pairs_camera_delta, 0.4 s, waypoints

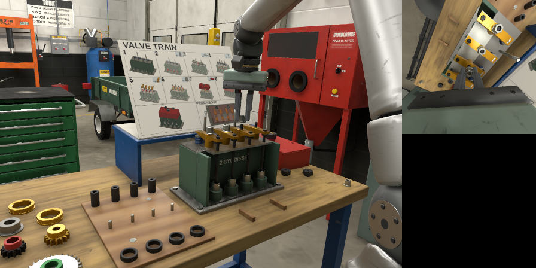R 113 -49 811, -4 97 26, -95 -11 29, 16. Base. Camera 366, 4 -97 -26

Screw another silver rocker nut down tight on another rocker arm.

position x=+0 y=+10 z=+3 grip=-16 | base forward=+0 left=+0 turn_left=+0.0
